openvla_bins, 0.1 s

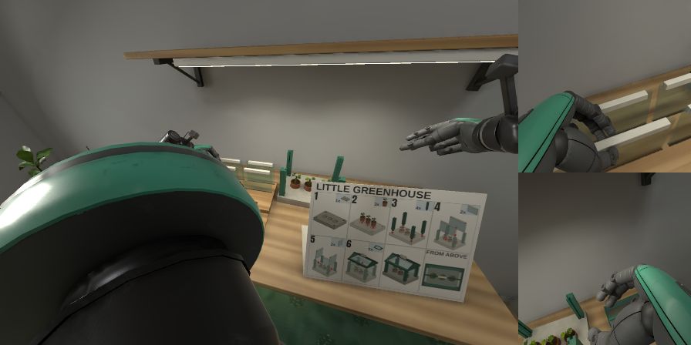R 384 -74 438, -45 21 87, 77 -40 49, 35, tips 15 22 124, 24 72 125, 6 72 125, -10 40 66, -21 39 59. L -197 -34 796, 49 77 41, -27 58 -77, 12, tips 15 -32 124, 24 -60 125, 7 -58 125, -10 -40 66, -21 -39 60. Base. Head 60 35. Camera 586, -4 -80 -60

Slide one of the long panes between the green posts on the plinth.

128 128 128 128 128 128 94 128 128 128 128 128 128 128 128 128 128 128 128 128 128 128 128 128 128 128 128 128 12 129 127 128 128 129 128 128 129 128 128 128 128 128 128 128 128 128 128 128 128
